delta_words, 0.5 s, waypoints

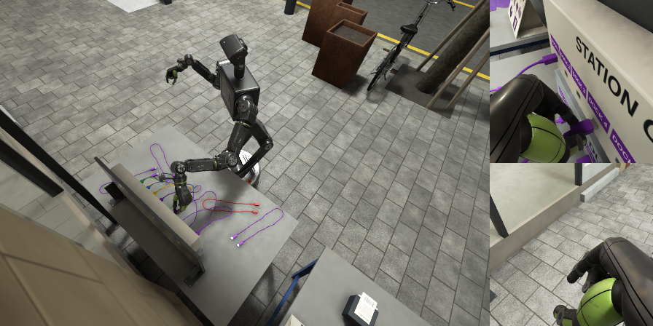R -489 1124 1501, -22 79 -57, -93 0 36, 18, tips 15 24 124, 15 70 125, 6 43 74, -10 40 66, -21 39 59. L -262 1102 448, -38 83 -40, -71 2 70, 2, tips 17 -35 124, 16 -59 125, 7 -45 63, -10 -43 56, -22 -42 51. Base. Camera 1310, 6 82 57, 100 -8 0

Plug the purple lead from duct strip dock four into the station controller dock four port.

R away 1 tipaway 0t500500500i500500500m500500500r500500500l500500500 L left 9 down 1 near 3 tipaway 1 ccw 4 tipleft 1 close 2t503471487i506530485m500500500r500500500l500500500 B500500500
